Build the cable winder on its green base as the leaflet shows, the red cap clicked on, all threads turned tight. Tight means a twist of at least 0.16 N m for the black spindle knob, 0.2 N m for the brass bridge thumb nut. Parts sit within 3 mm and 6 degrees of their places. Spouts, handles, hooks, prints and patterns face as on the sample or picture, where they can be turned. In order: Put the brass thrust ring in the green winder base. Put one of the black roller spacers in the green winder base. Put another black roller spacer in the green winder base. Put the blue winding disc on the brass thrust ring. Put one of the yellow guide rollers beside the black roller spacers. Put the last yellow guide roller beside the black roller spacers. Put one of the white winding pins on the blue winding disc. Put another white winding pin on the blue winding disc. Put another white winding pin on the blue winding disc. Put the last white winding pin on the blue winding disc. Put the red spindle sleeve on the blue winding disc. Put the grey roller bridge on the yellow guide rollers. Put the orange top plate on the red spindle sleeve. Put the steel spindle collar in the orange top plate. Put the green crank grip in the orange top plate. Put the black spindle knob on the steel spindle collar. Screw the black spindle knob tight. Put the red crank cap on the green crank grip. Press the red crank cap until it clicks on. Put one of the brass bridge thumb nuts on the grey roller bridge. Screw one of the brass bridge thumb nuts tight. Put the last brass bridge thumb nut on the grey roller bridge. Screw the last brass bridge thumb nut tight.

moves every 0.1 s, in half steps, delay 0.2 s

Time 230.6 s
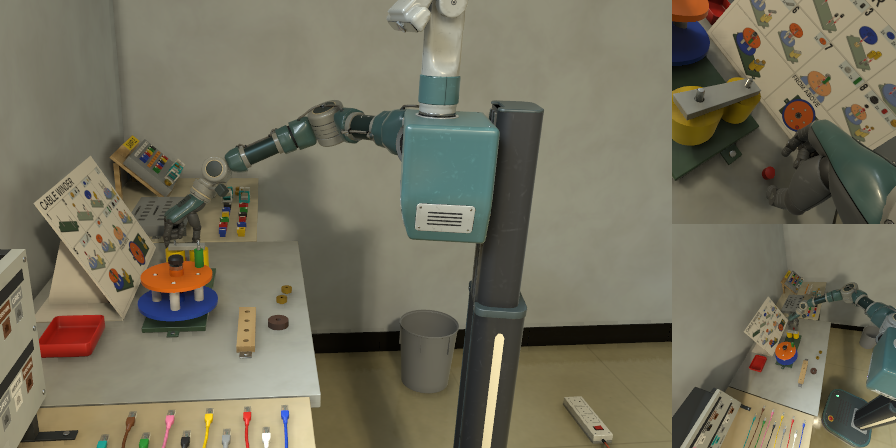C518 R405644625500600500411500454025t515519624i515575625m507543574r490541566l479539559e500563644

R501530496t500504500i500496500
R501528496t500504500i500496500
R501518496t500504500i500496500
R503508496t500504500i500496500
Rt500504500i500496500
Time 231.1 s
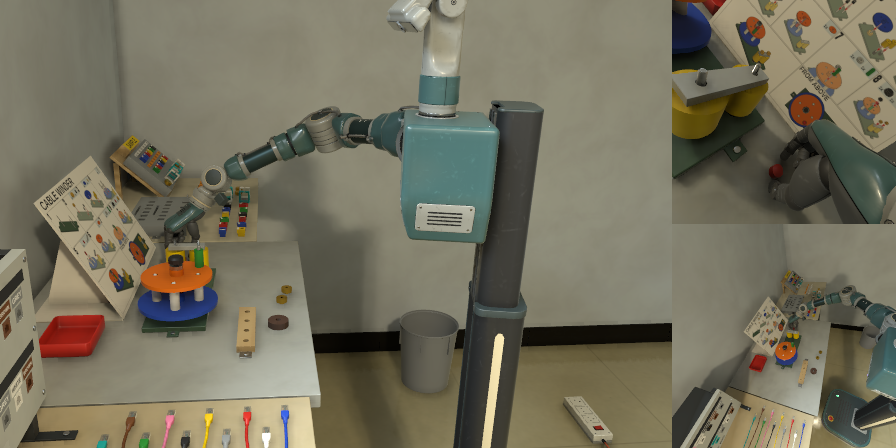C518 R404651625500600500411500454016t515525624i515569625m507543574r490541566l479539559e499567642

Rt500505500i500496500
R502500498t500505500i500496500
Rt500505500i501496500
Rt500505500i501495500
Rt499506499i500496500
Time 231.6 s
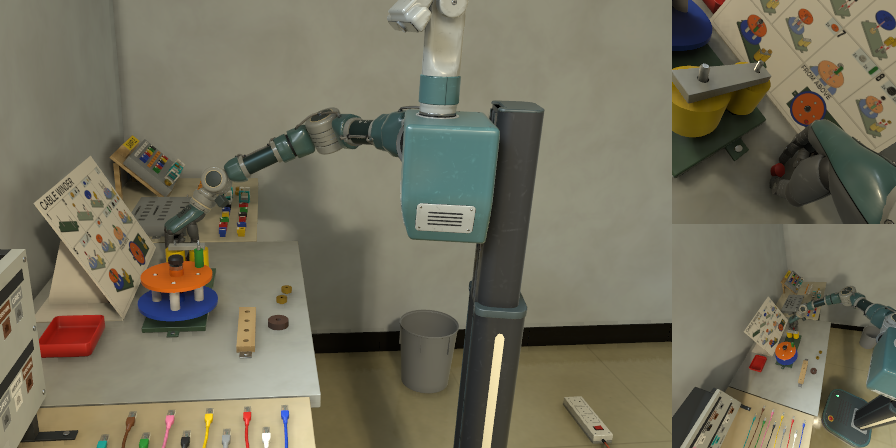C518 R404651625500600500411500454008t515530625i515563625m507543574r490541566l479539559e499567642

Rt500502499i500499500
Rt500507498i500495498m500500499r500500499
Rt501511497i501490497m500500497r500500497l501500497
Rt501514496i502488496
R502494498m500500497r500500497
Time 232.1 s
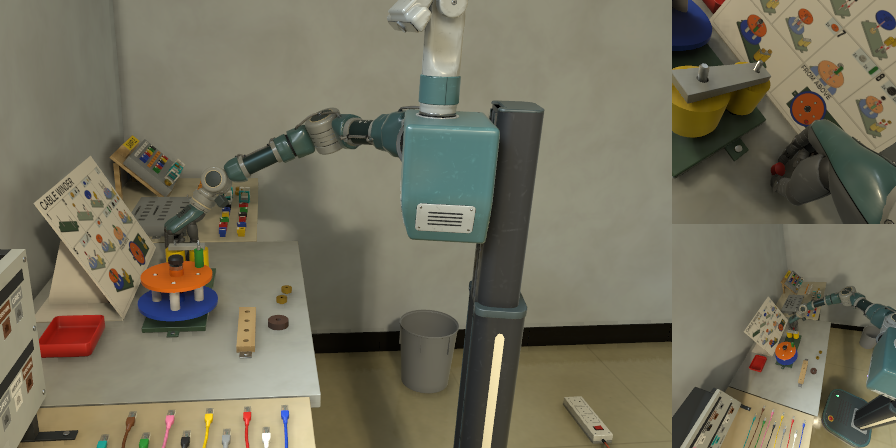C518 R404651625500600500411500454005t515532624i515561625m507544573r490541565l479539559e499567642

R503484496t501514496i502488496m500500497r500500497l501500497
R503460496t501512497i501490497m500500497
R503432494t501508498i501494498m500500497r500500497e505460509
R506412485t501506499i501495499m500500497r500500497l500501498
R513404470500498500500m500500497r500501498
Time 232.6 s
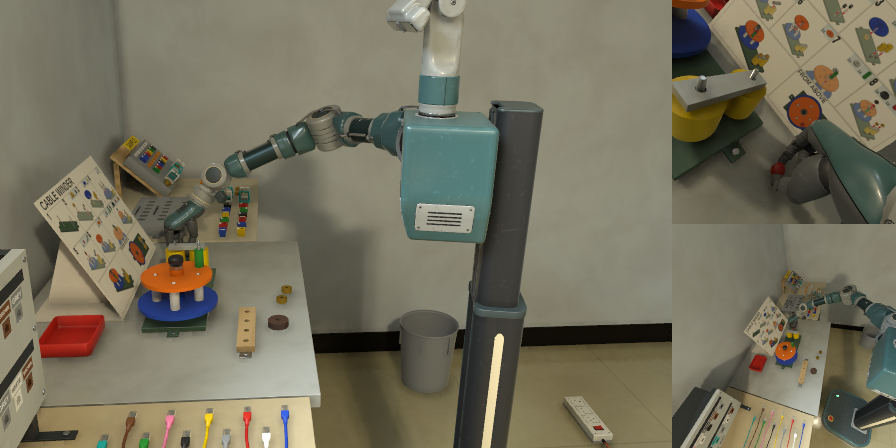C518 R404644625500600500411500454004t515533624i515561625m507544569r490540561l479539555e500563644

R522410451500494500500
R527422431500486500500t501507498i501493498r499502499l500501500
R534440414500480500500t501506498i501494498e512462504
R537456405500480498500e504468499
R540466401500482498500e501472496
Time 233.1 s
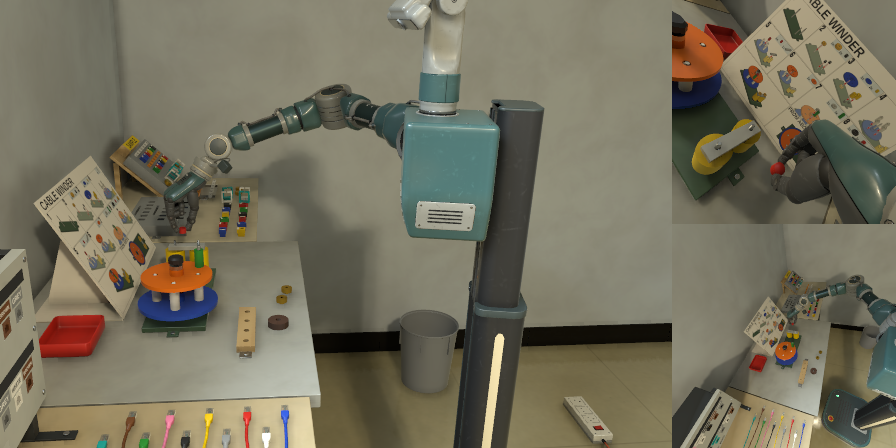C518 R409624612499600500415500447005t515533625i516561626m507544566r490542558l479541553e505550647

R542470399500482500500t501508498i501493498e495476493
R542472397498480500500t500506498i500494498e491478491
R542470397498480500500e490476488
R540470399500480500500e484474483
R540472399500482500500
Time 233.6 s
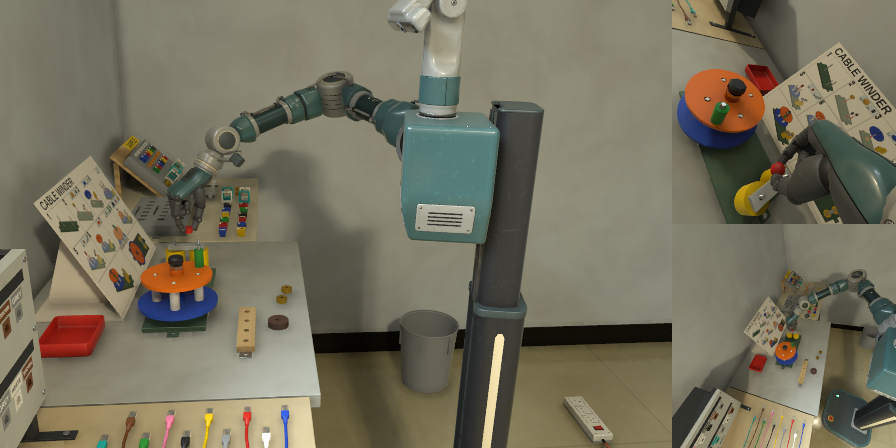C518 R419617588500600500425500434005t515532624i515561625m507544566r490542558l479541553e503543645

R539472403500482500500
R536476410500484500500
R529488432500488500500
R519506458500492500500
R509514483e491502493
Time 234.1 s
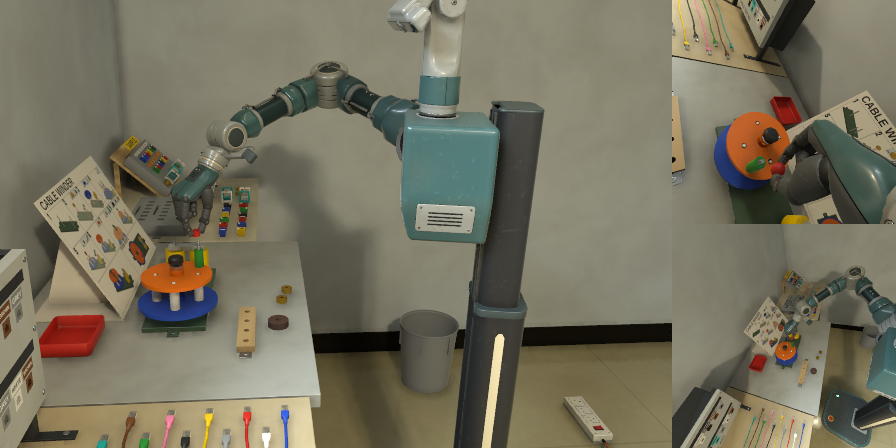C518 R428611566499600501435500424005t515532624i515561625m507544566r490542558l479541553e499537640

hold
R503500496498500500500
R503498496
hold
hold
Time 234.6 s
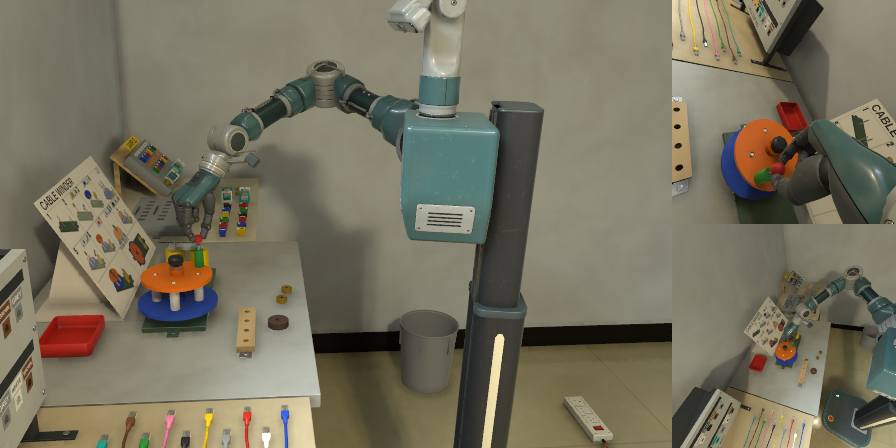C518 R429613564500600500436500423005t515532624i515561625m507544566r490542558l479541553e498537639

hold
R502506500
R502512502
R502518502
R502518498
R503516496
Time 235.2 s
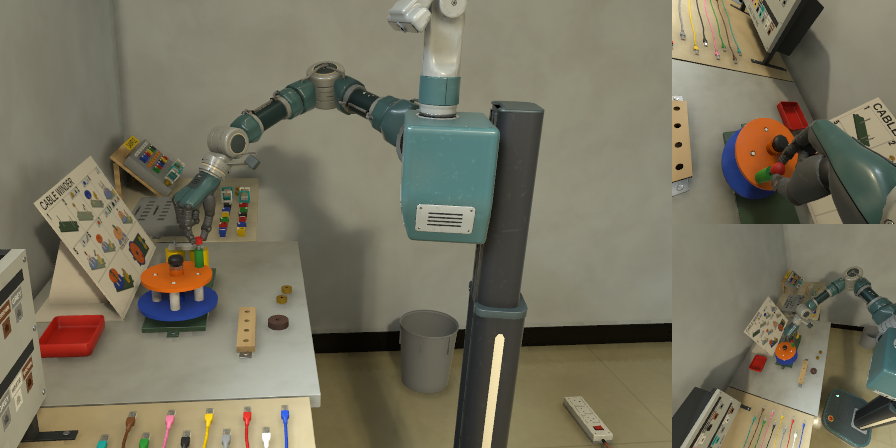C518 R429615565500600499436499423005t515532624i515561625m507544566r490542558l479541553e497538639

R503510496
hold
R502502498
hold
hold
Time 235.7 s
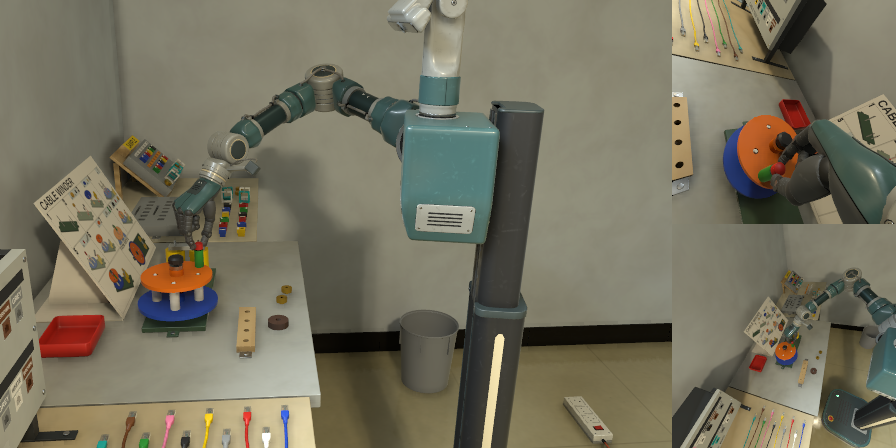C518 R429617565500600500436500423005t515532624i515561625m507544566r490542558l479541553e497539639

hold
Rt500503499i500497499
Rt499500500i500499500
Rt500499500i500501500
Rt500498500i500502500
Rt500498500i500502500
Rt501497500i500503500
Rt500497500i499503500m500500502r500500502l500500502
Rt500497500i499503500m500500505
Ri500502500r500497504
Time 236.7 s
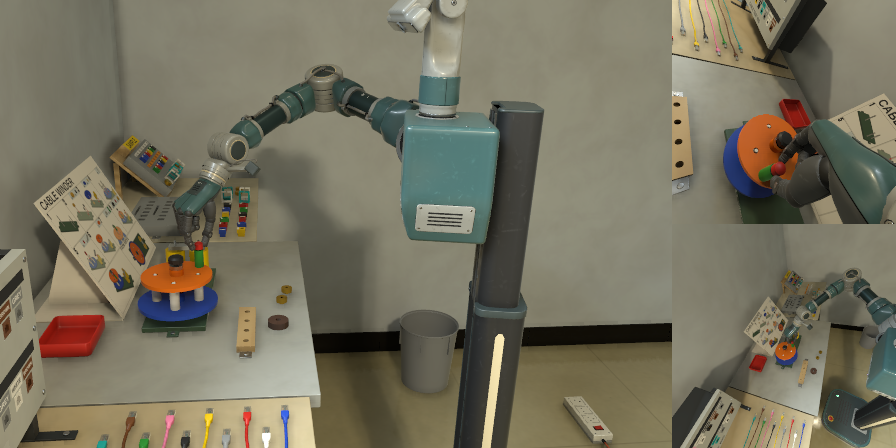C518 R429618565500600500436500423010t515529624i515564625m507544566r490542558l479541553e497540639

Rm499500505r500498504l501498503
R503494496m499499503r500499504l501498503
R501486496m500500502r500501503
R501480496502500500500m500500502r500500502l500500502
R501478496l500500502
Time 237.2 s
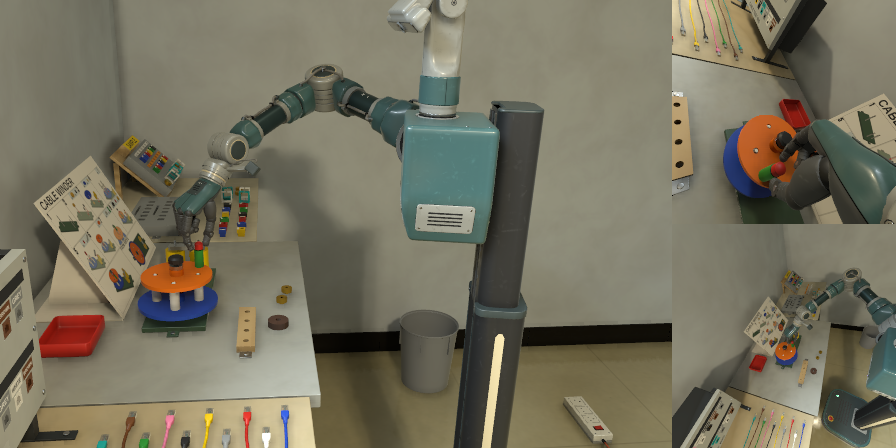C518 R429617564500600500436500423013t515527624i515567625m506543572r490540564l479539557e497539639

R503482496r500500501
hold
hold
hold
hold
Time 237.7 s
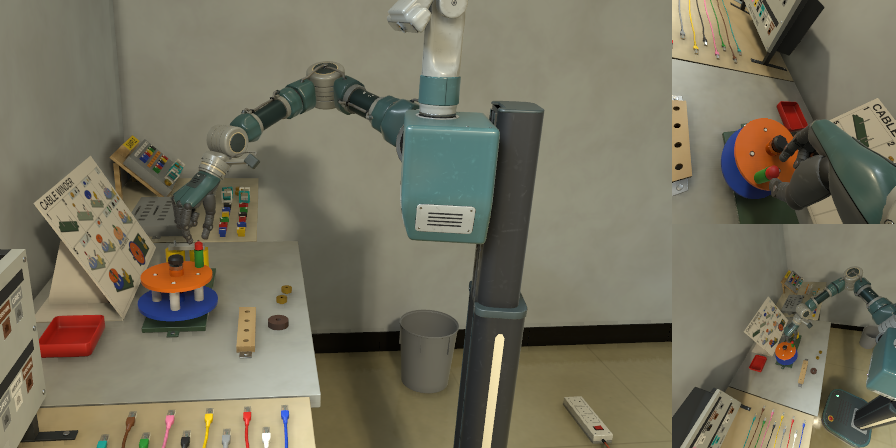C518 R429613564500600500436500423013t515527624i515567625m506543574r490540566l478539559e497538639

hold
hold
R503500496
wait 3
Rt500505500i500496500
hold
Ri500496500
Rt500504500i500495500
Rt500504500i500495500
Ri500495500
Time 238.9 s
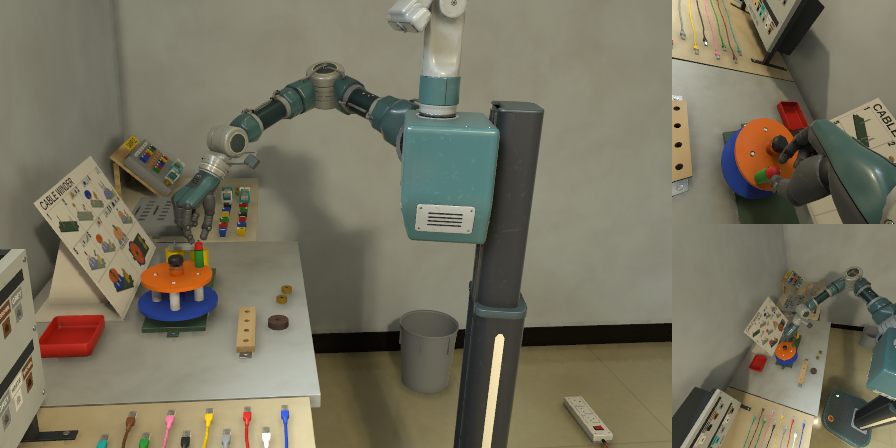C518 R429613564500600500436500423006t515532624i516562625m506543574r490540566l478539559e497538639

Rt500504500i501495500
Rt500504500i501495500
Rt500504500i501495500
Rt500504500i500495500
Rt500504500i500496500
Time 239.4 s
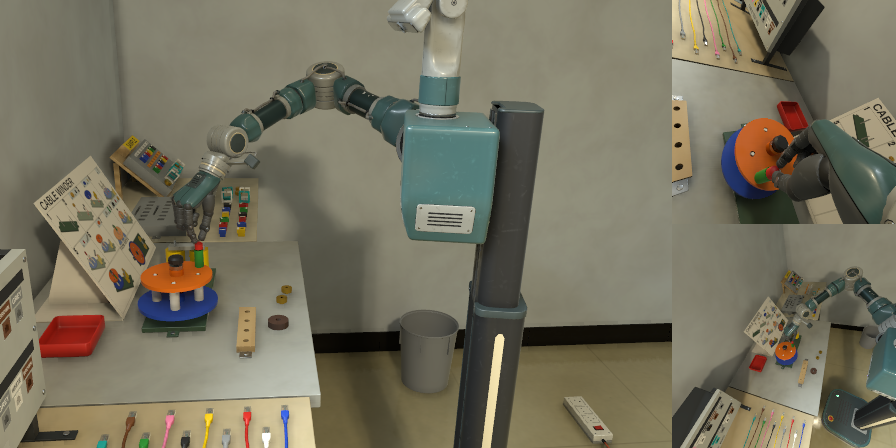C518 R429613564500600500436500423000t515538624i517555626m506543574r490540566l478539559e497538639

Rt500504500
Rt500504499i501494498
Rt501514495i503484494m500500498r500500498l500500498
Rt501507497i502491497m500500497r500500497l501501497
Rt500504498i500495498m500500497r500500497
Rm500500497r500500497l501501497
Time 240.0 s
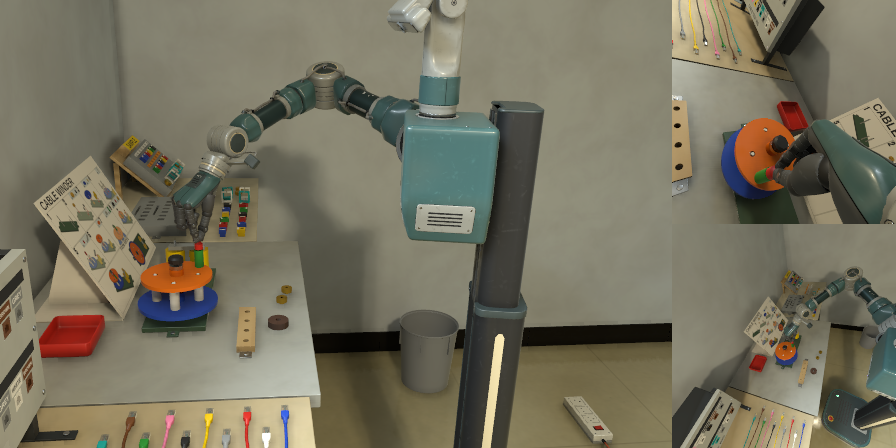C518 R429613564500600500436500423000t515541624i518551626m506543573r490540565l478539559e497538639

Rt500504499i500496499m500500497r500500497
R502502498r500501498l500500498
R502508498
R502514498
R502516498t501509497i502491497l500500501e494506497
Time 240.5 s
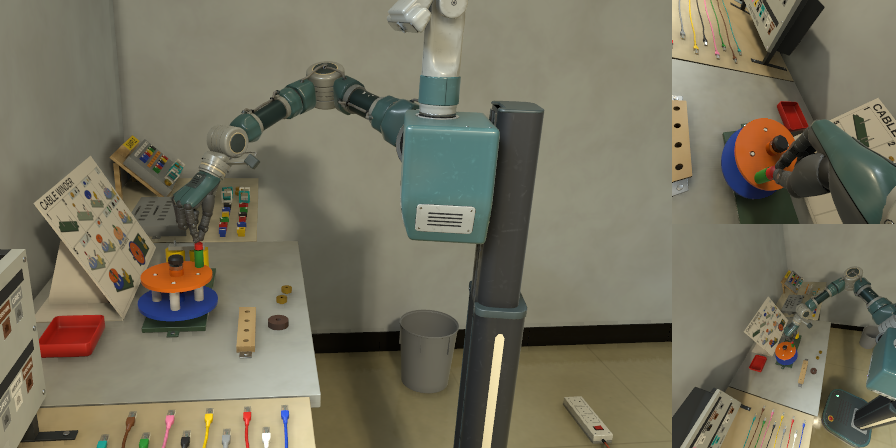C518 R429614564500600500436500423000t515540624i517551626m506543569r490541561l479540555e497538639

R502520498e494506497
R502526498t501508497i501492497m500500501r500500501e494508497
R502528498e496510499
Rl501500501
R502524498m500500501r500500501
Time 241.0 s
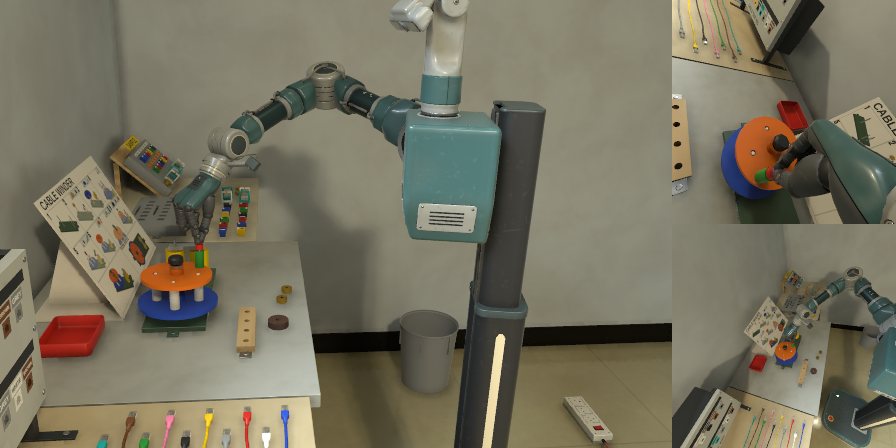C518 R429615564499600500436499423000t515539624i517549625m506543569r490541561l478540555e497538639

hold
hold
R502514498t502508498i501496498m500500501
R502506498t501499500i499506501m500500502r500500502l500500501
R502498498t501489500i498517501m500500504r500499503l500499503
R502492498t501485500i498519501r500499503
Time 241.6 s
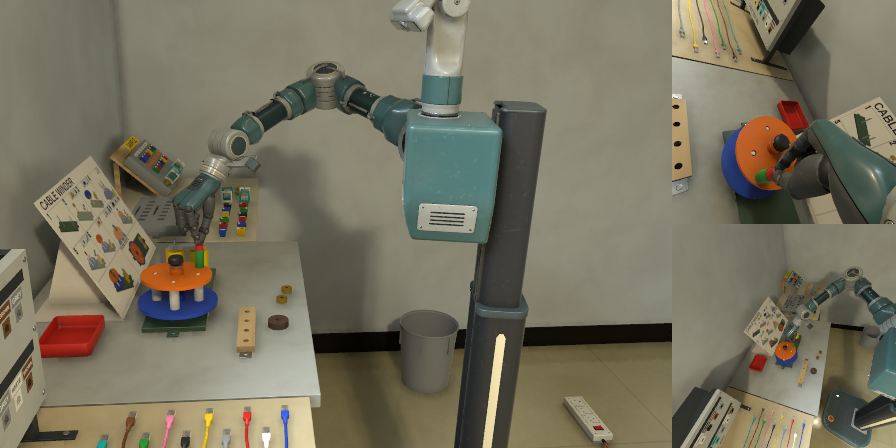C518 R429615564499600500436500423000t514538624i517550625m506543570r490541562l479540556e497538638

R505490497t500484500i498516500
Rt500491500i499508500l500500501
Rt500498500
R502500498
hold
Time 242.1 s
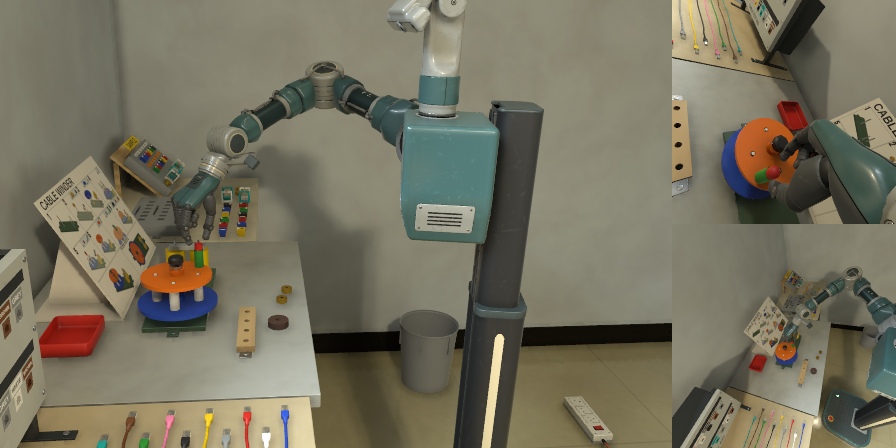C518 R429614564500600500436500423019t515522624i515570626m506543574r490540566l479539559e497537639

hold
R502506498
R502512498
R502518498
R503518496
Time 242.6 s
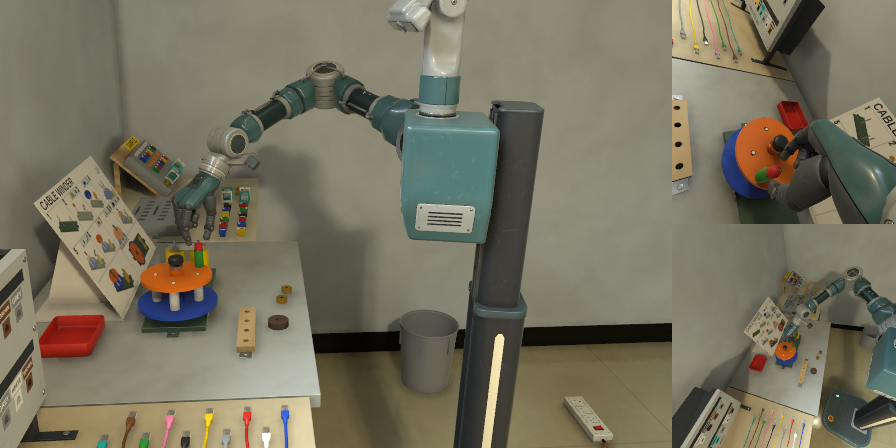C518 R429615564500600500436500423018t515523624i515570626m506543574r490540566l479539560e497538639

R503512496
hold
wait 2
Rt500505500i501493500
hold
Rt500505500i501493499
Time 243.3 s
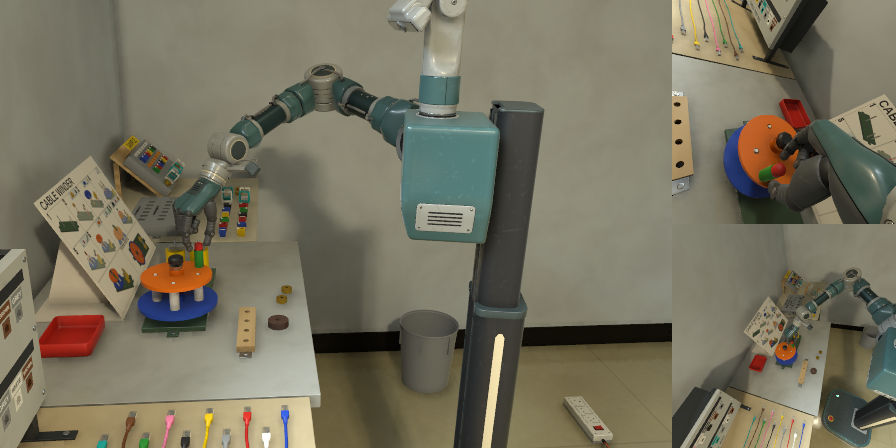C518 R429617564500600500436500423017t515524624i515569626m506543574r490540566l479539560e497539639

Rt500504500i500493499
Rt500504500i500494500
Rt500504500i500498500
Rt499500500
Rt500504499i501495498m500500499l500500499
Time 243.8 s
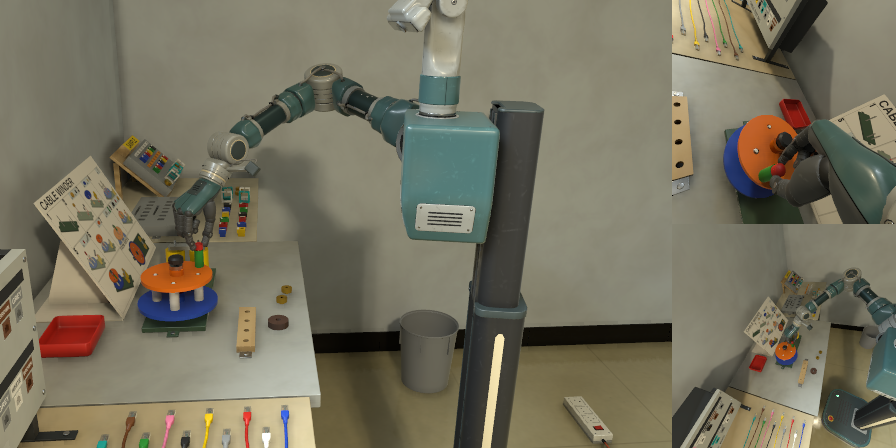C518 R429617564500600500436500423007t515530625i516561626m506543574r490540566l479539560e497539639

Rt500508497i501490497m500500497r500500497l500500497
Rt501511497i502488496l501500497
Rm500500497r500500497
Rt501511497m500500497r500500497l501501498
Rm500500497l501501498
Rm500500497r500500497l500500498
Rm500500497r500500497l500500498
hold
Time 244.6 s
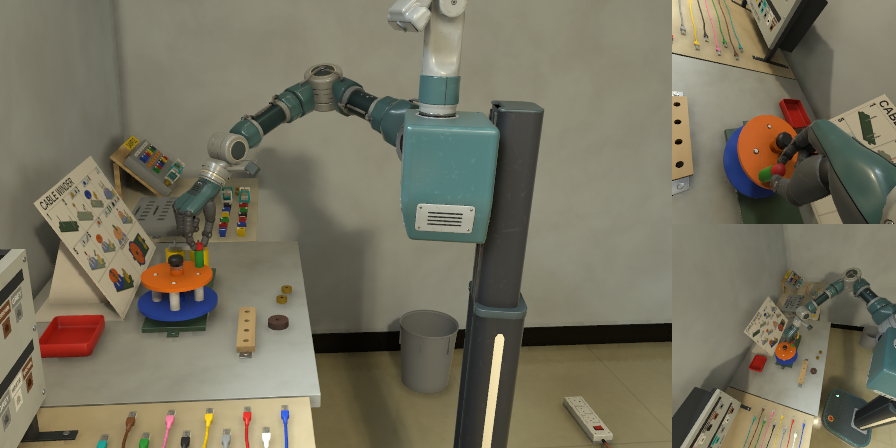C518 R429618564500600500436500423005t515531624i516559625m506544568r490540561l479540555e497539639

R502498498m500500497r500501497l500501498
R502496498
R502492498m500500497l500501498
Rm500501498r499501499
R503492496
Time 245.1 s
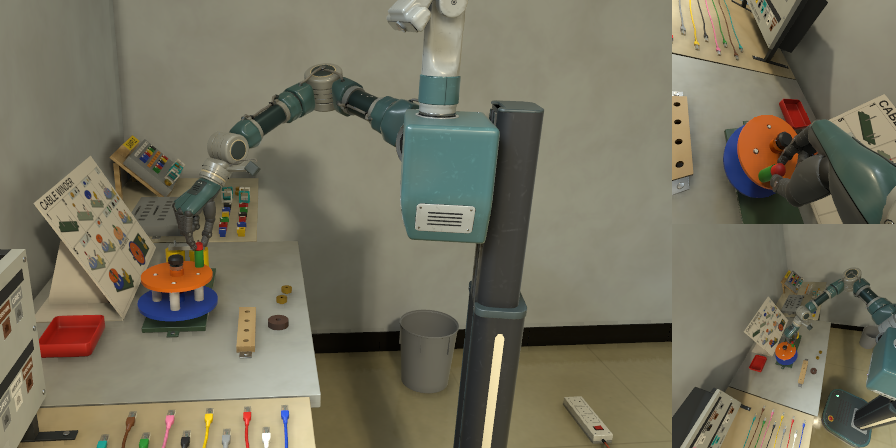C518 R429617564500600500436500423005t515532624i516560625m507544565r491541557l479541552e497539639

hold
Rr500502499l500501500
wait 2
R502500498
R502504498
R502504498
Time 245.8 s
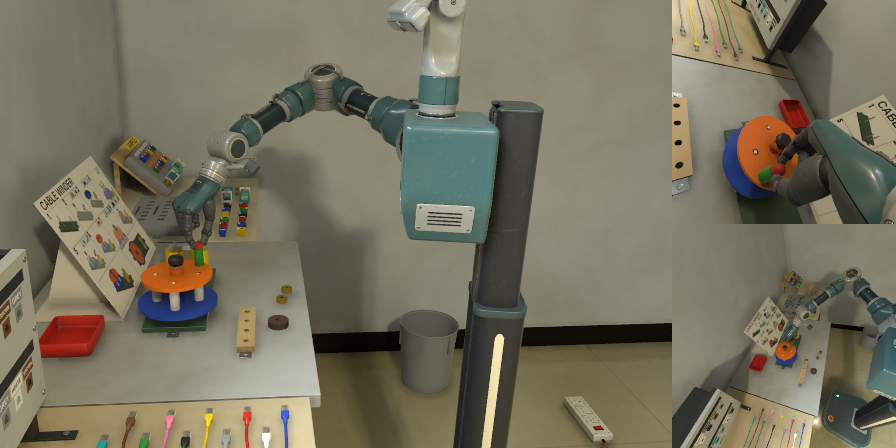C518 R429617564500600500436500423005t515532624i516560625m507545563r490543556l478542551e497539639

hold
hold
R503500496
hold
Rt501505499i501494499
Rt500501500i500500501
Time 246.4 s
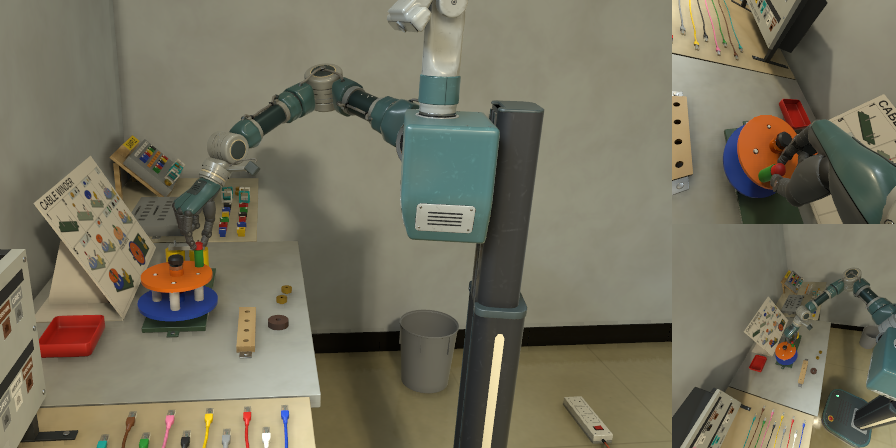C518 R429617564500600500436500423005t515532624i516560625m507545563r490543556l478542551e497539639

Rt500499500i500501500
Rt500499499i500502499
Rt500498500i500502499
Rt500497500i500503500
Rt500492500i499509500m500500502r500499504l501498502
Rt500487500i499514500m500499507l500499503
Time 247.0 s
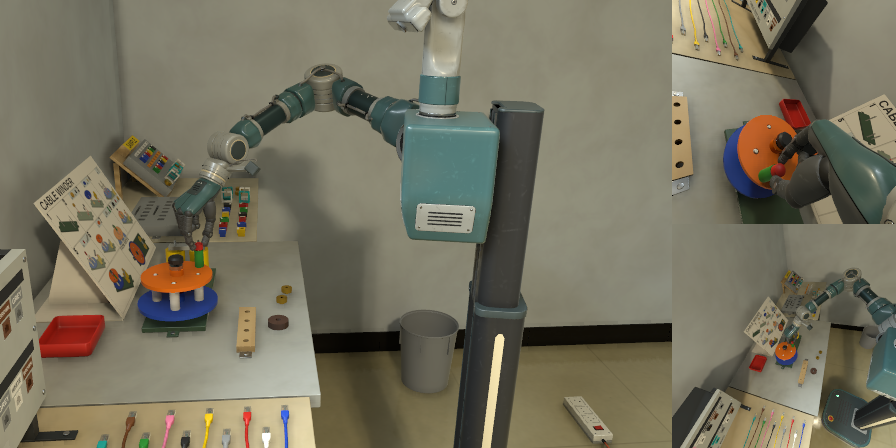C518 R429617564500600500436500423009t515529624i516562625m507545563r490543556l478542551e496539639

Ri499513500m500498508r500498507l501498505
Rm500499507l500499504
Rt500497500m500500505r500500503
Rr500500502l500500502
Ri500501500r500500502
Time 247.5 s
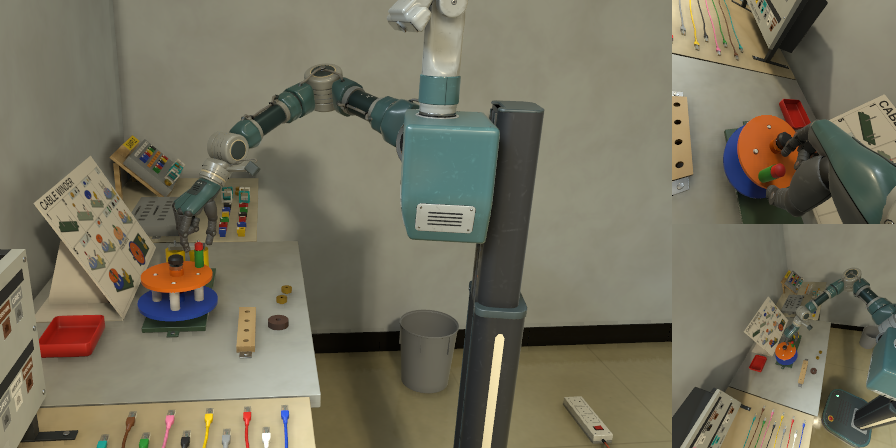C518 R429617564500600500436500423029t515516624i515578625m507543572r490541563l478540556e496539639

Rl500500502
Rr500500502
Rr500499501
R502492498l501500501
R502482498e504492501
R508462499e513484506
R520442503e526474514
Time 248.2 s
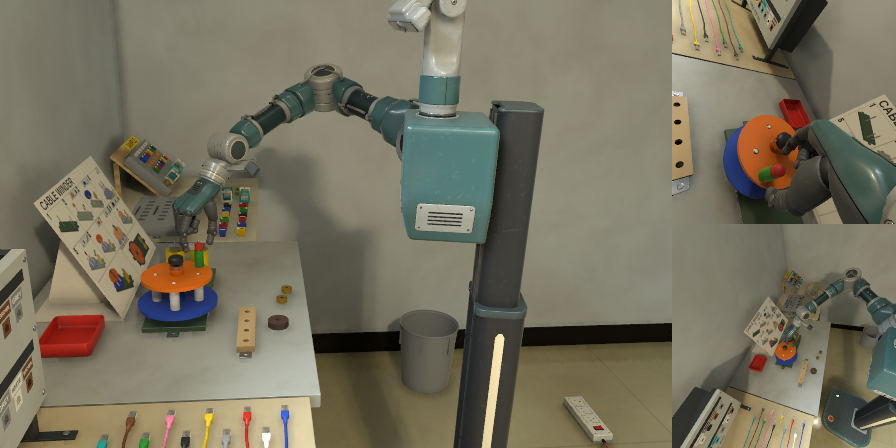C518 R429617564500600500436500423030t515515624i515578625m507543574r490540566l478540559e497539639

R543450511500502500500
R572486521500504500500
R590528530500506498500e565528553
R594548533500506498500e568544555
R590556530500506498500e567560551
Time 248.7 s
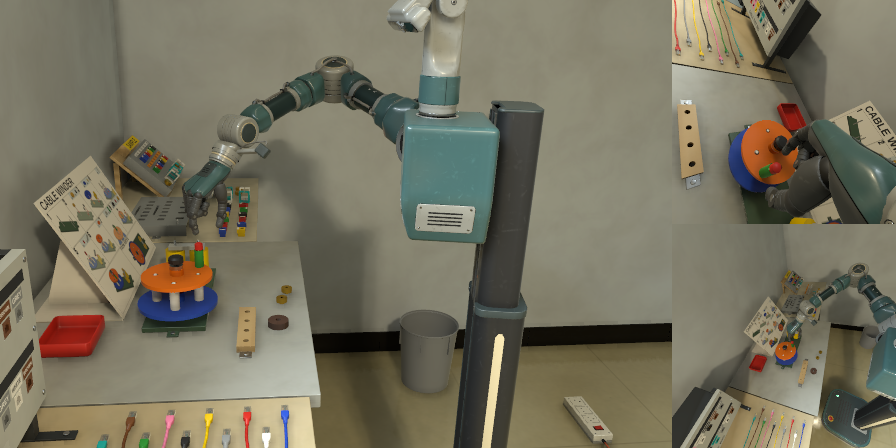C518 R439609568500600500435500424031t515515624i515579625m507543574r490540566l479540560e508536646

R589556528500506500500e572556546
R591556528500506500500e575554538
R591556528500504500500e585554537
R585560527502504500500e581556529
R573566525502506498500
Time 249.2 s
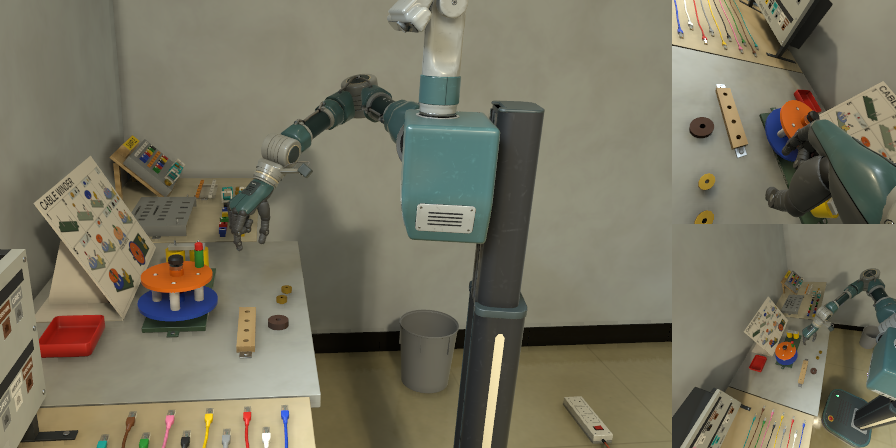C518 R461622576500600500431500428031t515515624i515579625m507543574r490540566l479540560e526550657

R556570519
R537574510
R522566503
R512548502
R506528499
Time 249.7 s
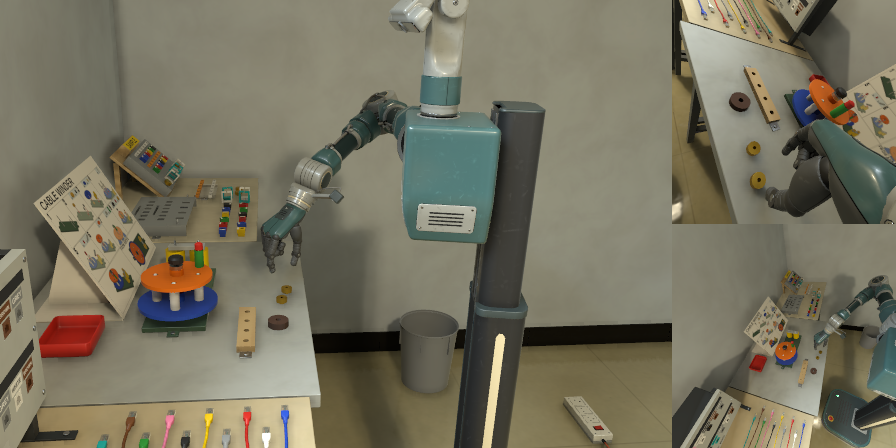C518 R476639581500600500428500430031t515515624i515579625m507543574r490540566l479540560e535559660

hold
hold
hold
hold
hold
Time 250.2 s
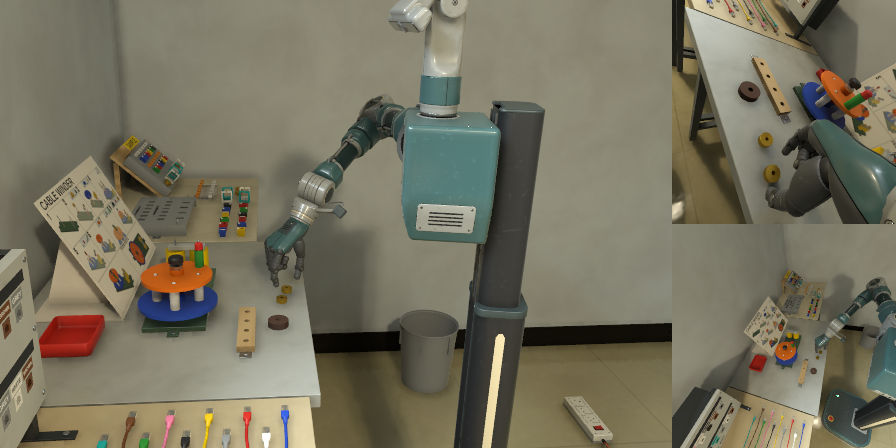C518 R476644581500600500429500430031t515515624i515579625m507543574r490540566l479540560e535560660

R500500498
R498498500
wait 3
R503512496t500505500i500495500
R503526496
R503532496i500495500
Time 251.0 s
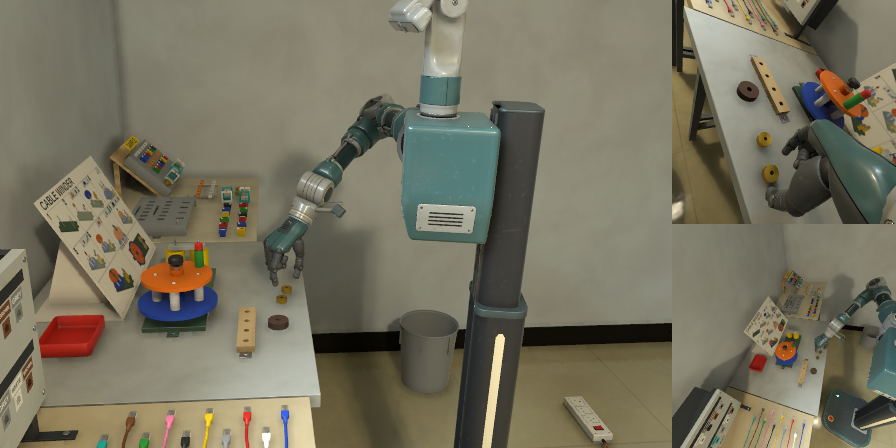C518 R476644582500600500429500430030t515515624i515578625m507543574r490540566l479540560e534560660

R501528496t500504500i500495500
R501518496i500495500
R502508498t500503500i500495500
Rt500504500i500495500
Ri500495500
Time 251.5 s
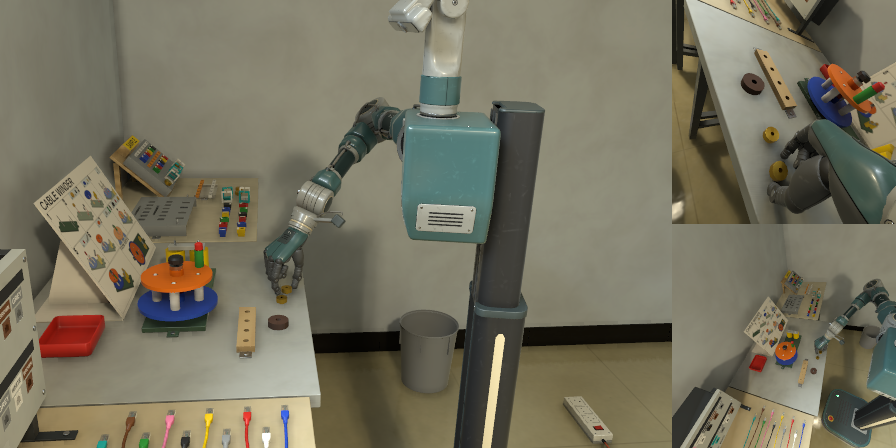C518 R476651581500600500429500430020t515522624i515570625m507543574r490540566l479540560e532562659

Rt500504500i500495500
Rt499504500i500494500
Rt499504500i500494500
Rt500504500i501494500
Ri501495498
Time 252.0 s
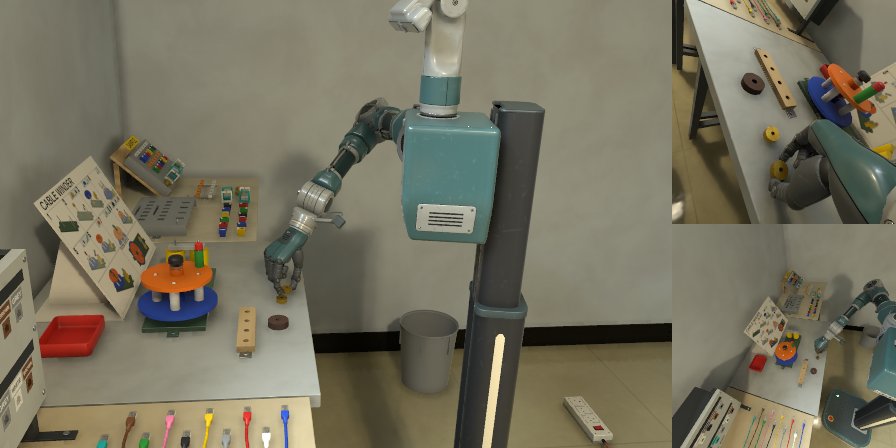C518 R476650581500600500429500430012t515527624i515564626m507543574r490540566l479540560e532562659

Rt501508498i501490497m500500498r500501498l500500498
Rt502514496i502486495m500500497r500500497
R503494496500502500500t502515496l501500497
R503482496500504500500t502516496i503485496m500500497r500500497
R498464498500512502500m500500497r500500497l501500498
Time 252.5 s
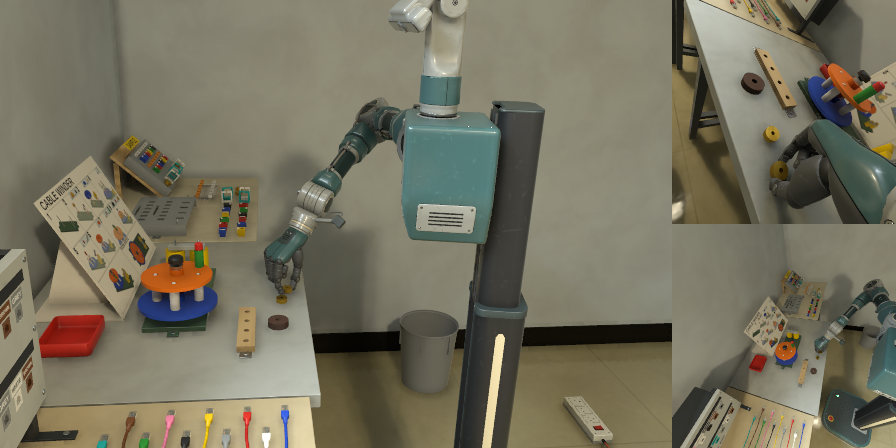C518 R476651581500600500428500430010t515528624i515562625m507544572r490540564l479540558e532562659

R492446501500524502500i502485495m500500497r500500497l500500498
R477444503500534500500t502515496m500500497r500500497l500500498
R454454507500540500500
R438466511500540500500t502515496m500500497r500501497l500501498
R431470516500540500500
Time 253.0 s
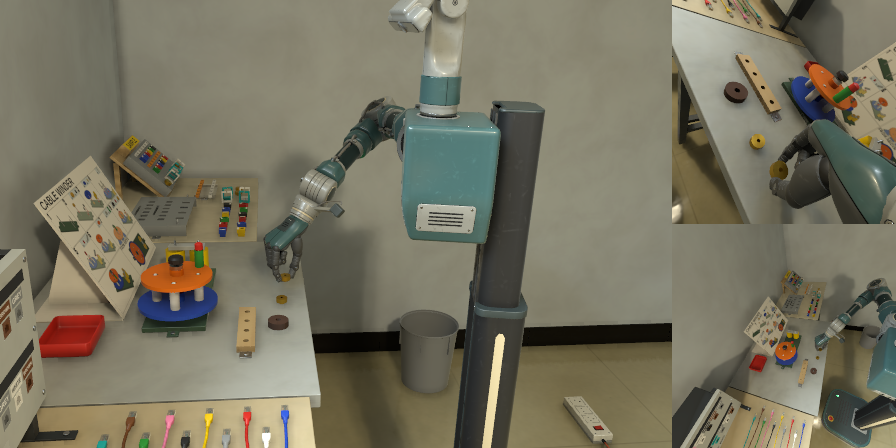C518 R473640582500600500417500444010t515528624i515562626m507544568r490540560l479540554e535561660

R431472516500540500500m500500497l500501498
R431472516502540500500
R431472514502540500500m500501498r499501499l500501498
R431470516500540500500
R431472514500540500500e450486482
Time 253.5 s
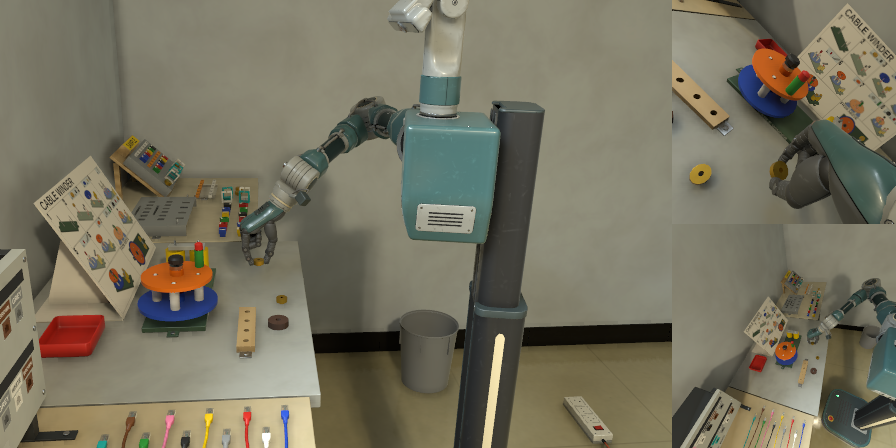C518 R454633587500600500402500480010t515528624i515562626m507544564r490541557l479541552e524560657

R431472516500540500500r500502499
R431472514502540502500
R431472516502540502500
R431472516500538500500
R431470516500538500500
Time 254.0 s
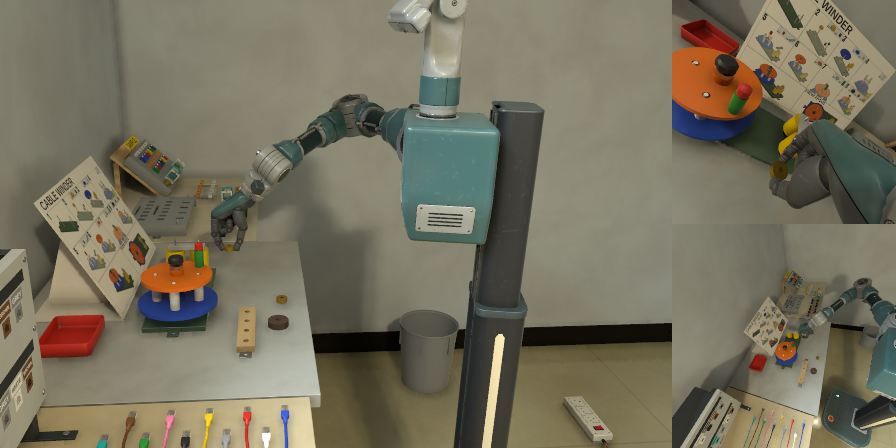C518 R438627591500600500401500511010t515528624i515562626m507545563r490543556l478542551e511558651

R431470514500540500500
R431470514502540500500e445488461
R433474514502540500500e449486462
R435476514500540500500e452488460
R444488511500540500500
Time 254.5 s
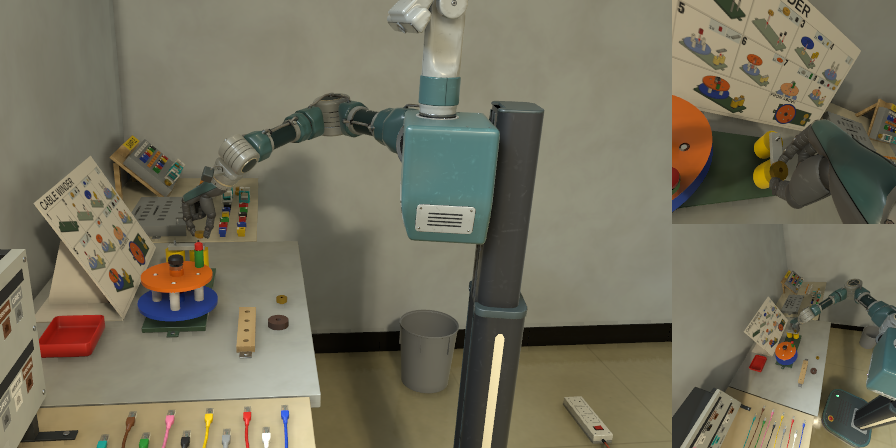C518 R420620595500600500410500544010t515528624i515562626m507545563r490543556l478542551e498556643

R454504509500540502500
R471522506502534500500
R488528502502526500500
R498522500502516500500
hold
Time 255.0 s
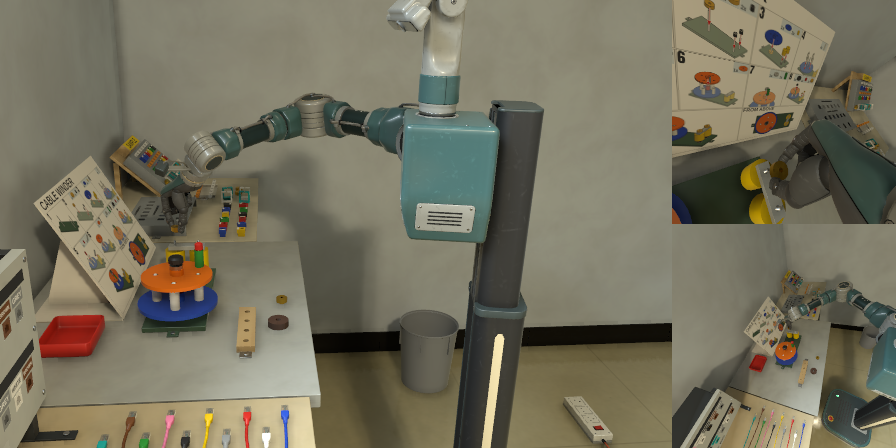C518 R407621598501600500430500571010t515528624i515562626m507545563r490543556l478542551e488557633

hold
hold
R500498498
hold
R500502498
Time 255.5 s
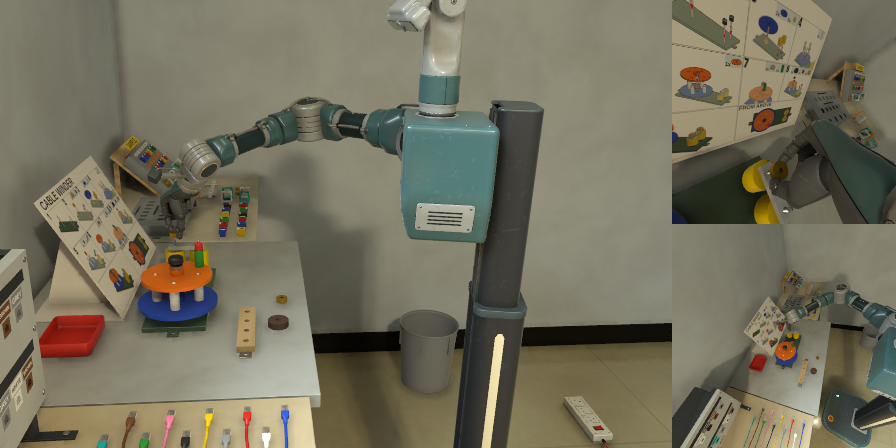C518 R407623598500600500432500573010t515528624i515562626m507545563r490543556l478542551e488558633

R498506498
R498512498
R498516498
R502516498
R502512498
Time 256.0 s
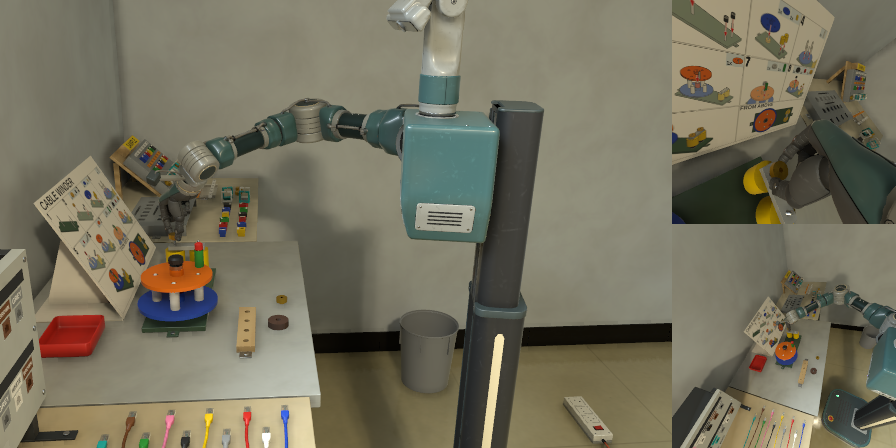C518 R407625598500600500432500573010t515528624i515562626m507545563r490543556l478542551e487560632

R502508498
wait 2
Rt501508498i501493498
Rt499500500i500499500
Rt500499500i500501500
Rt500499500i500502500
Rt501498500i500502500
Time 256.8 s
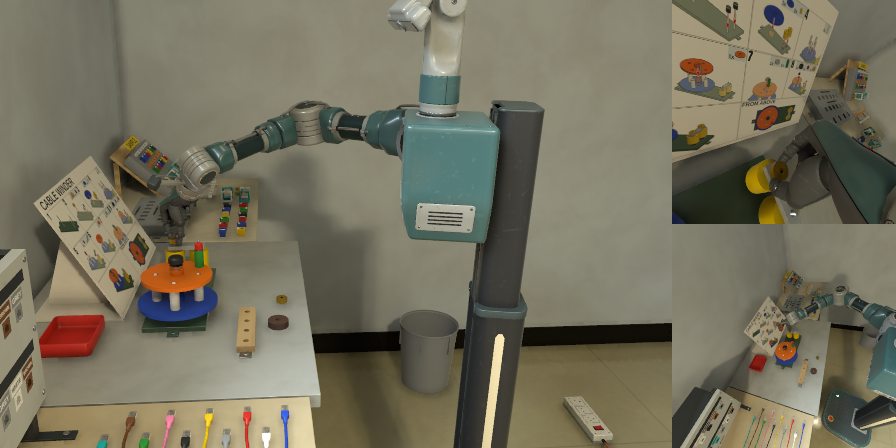C518 R407627598500600500432500573013t515526625i515562626m507545563r490543556l478542551e487561632

Ri500503500
Rt501492500i500509500m500500502r500498504l500499503
Rt500488500i500514500m500499507r500499503
Rt500488500i500515500m500498508r500498507l501498506
Rt500493500m499499507r500500504l500499503
